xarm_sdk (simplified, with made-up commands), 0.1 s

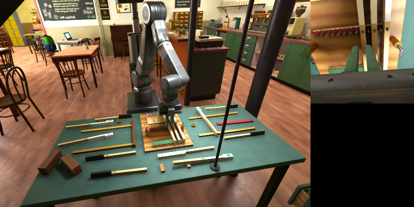R 473 99 820, 0 0 -100, 1 100 0, 13. Base. Camera 1131 -67 1323, -86 13 -49, 16 99 -3
arm.set_servo_cartesian([473.3, 98.7, 820.4, -179.8, 0.2, 179.3])
arm.set_gripper_position(102)
base.move(0.0, 0.0, 0.0)

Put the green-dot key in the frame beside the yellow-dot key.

arm.set_servo_cartesian([461.9, 65.1, 845.8, -179.7, 0.2, 174.6])
arm.set_gripper_position(187)
